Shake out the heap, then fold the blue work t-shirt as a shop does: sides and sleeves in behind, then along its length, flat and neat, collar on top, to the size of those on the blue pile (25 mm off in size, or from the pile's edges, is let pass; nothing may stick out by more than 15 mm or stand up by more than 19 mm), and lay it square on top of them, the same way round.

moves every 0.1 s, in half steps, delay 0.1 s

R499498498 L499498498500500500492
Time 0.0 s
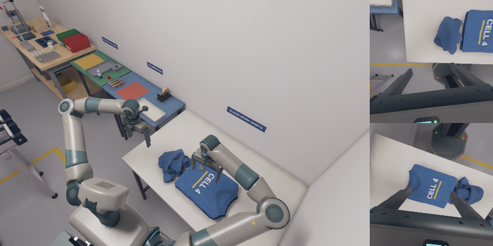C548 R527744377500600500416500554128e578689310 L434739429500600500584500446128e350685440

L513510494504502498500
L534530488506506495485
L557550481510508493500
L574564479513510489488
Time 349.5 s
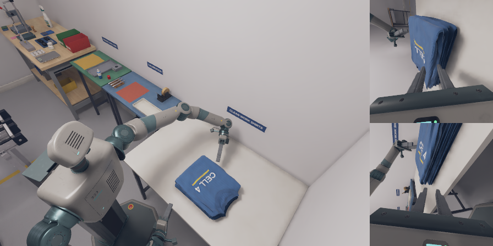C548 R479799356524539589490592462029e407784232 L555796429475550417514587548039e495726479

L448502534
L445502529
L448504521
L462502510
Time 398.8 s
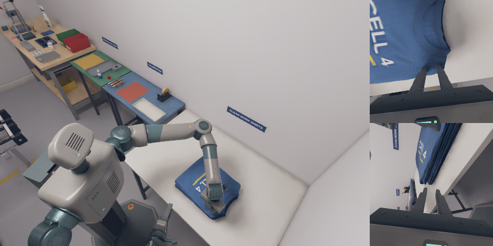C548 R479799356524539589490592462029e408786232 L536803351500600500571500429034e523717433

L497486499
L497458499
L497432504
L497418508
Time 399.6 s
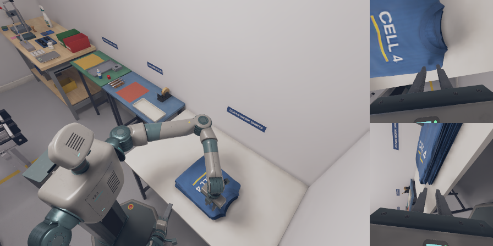C548 R479799356524539589491592462029e408786232 L536790352500600500571500429034e523710435

hold
hold
L497494521
L500492545500500500504e490488534
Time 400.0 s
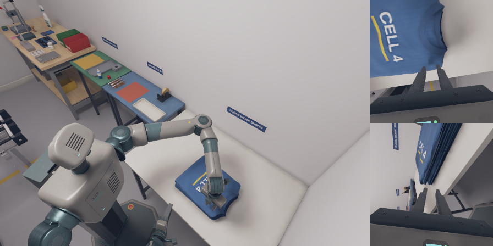C548 R479799356524539589490592462029e408786232 L536789352500600500571500429034e523710435

L504488576
L505486596500500500504
L506490608
L508490612
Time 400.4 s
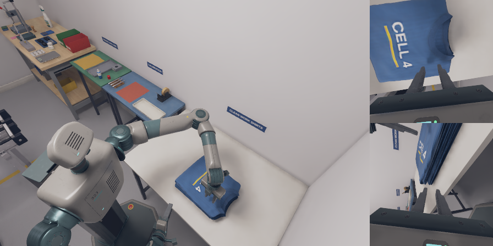C548 R479799356524539589490592462029e408784232 L536788365500600500571500429041e520707445

L508492612
L509496614502500499504
L507498615
L508500616
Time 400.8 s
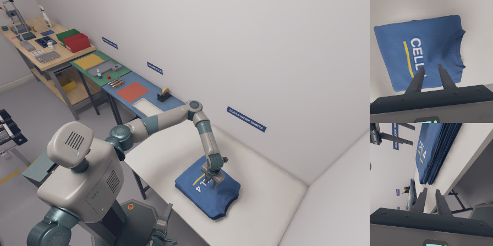C548 R479799356524539589490592462029e408784232 L538787384500600500571500429045e511707462

L510500615
L512500615500500500504
L512500612
L513502609
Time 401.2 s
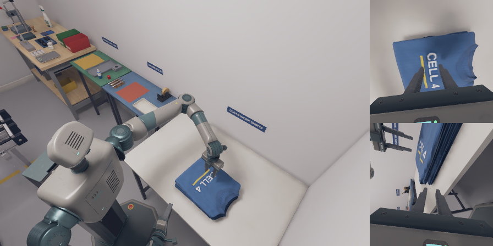C548 R479799356524539589490592462029e408784232 L540787404500600500570500429049e501707477

L513510605
L513518596
L512530579
L511536559
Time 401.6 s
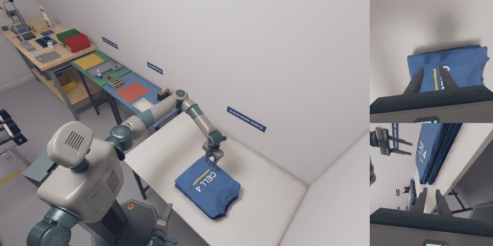C548 R479799356524539589490592462029e408784232 L543790422500600499571500429049e491707487

L506528535
hold
L499502503
hold
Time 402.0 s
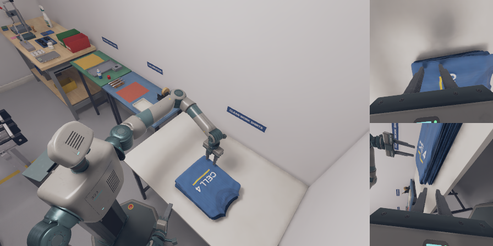C548 R479799356524539589490592462029e408784232 L544794428500600500571500429049e488708490

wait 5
L497502499
L498510501e508498494
L497516504
L499518503
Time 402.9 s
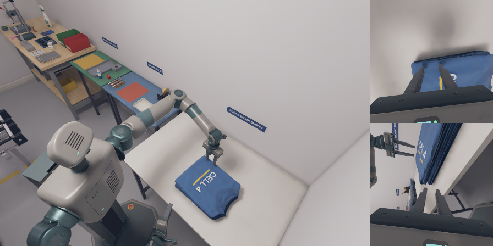C548 R479799356524539589490592462029e408784232 L544795428500600500571500429049e488708490

L498520501
L496522500
L495522498
L496522497
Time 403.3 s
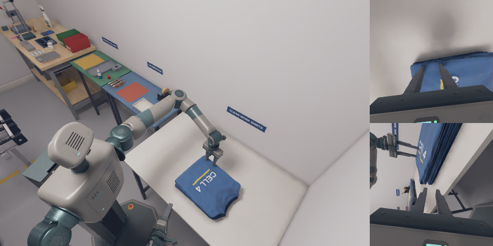C548 R479799356524539589490592462029e408785232 L544799429500600500571500429049e488708489

L496520495
L496516495
L496510497
hold
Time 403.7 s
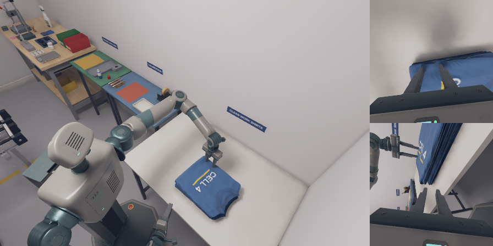C548 R479799356524539589490592462029e408785232 L544803429500600500571500429049e489709489

hold
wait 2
L497498499
L497484499
L497466499
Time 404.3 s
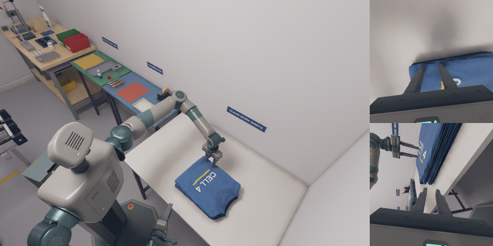C548 R479799356524539589490592462029e408785232 L544803429500600500571500429049e489710489

L497450499
L496446497
L496460497
L497478499
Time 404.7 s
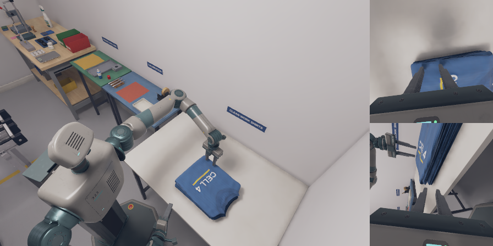C548 R479799356524539589490592462029e408785232 L543796428500600500571500429049e488708490

hold
hold
hold
hold
L492498506
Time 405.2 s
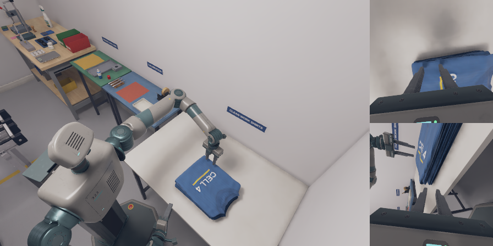C548 R479799356524539589490592462029e408785232 L544794428500600500571500429049e487707490

L488498512500500500497
L485500519
L483502520
L482508518
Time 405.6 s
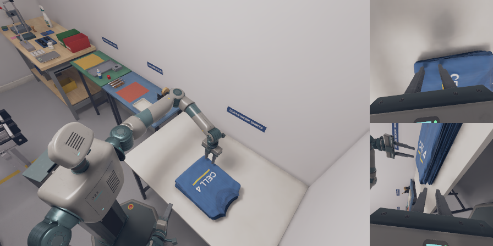C548 R479799356524539589490592462029e408785232 L542795431500600500571500429046e486707491

L484514517
L489520510
L492524506
L495528503
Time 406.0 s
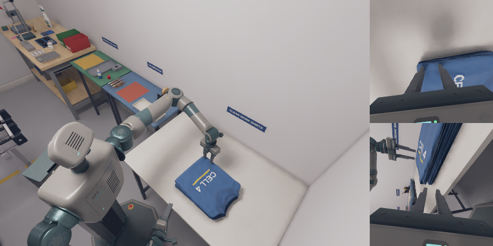C548 R479799356524539589490592462029e408785232 L540797433500600500571500429046e483708493

L496528500
L496524497
L496520497
L496512497
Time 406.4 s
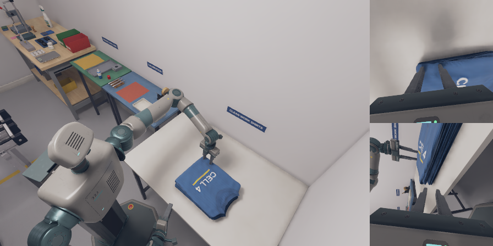C548 R479799356524539589490592462029e408785232 L539802434500600500571500429046e484709493

hold
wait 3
L497498499
L497484499
L497466499
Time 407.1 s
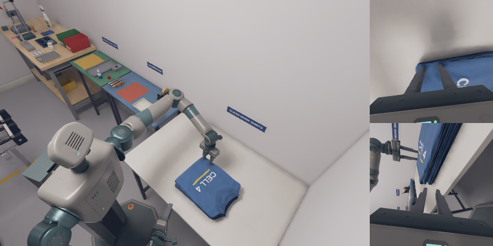C548 R479799356524539589490592462029e408785232 L540803433500600500571500429046e484709493

L496450497
L497446499
L497460499
L497478499
